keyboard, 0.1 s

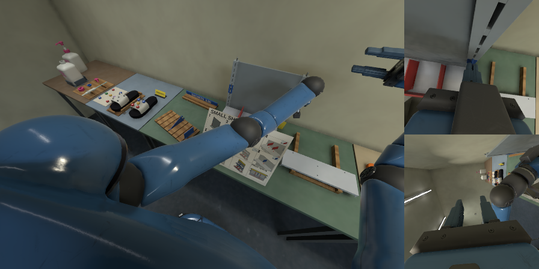R 478 179 418, -82 7 57, 10 99 2, 40. L 465 453 566, 30 77 56, 88 0 -48, 2. Base. Camera 746, 0 79 62, 100 0 0

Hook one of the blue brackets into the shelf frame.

L> f3 x2
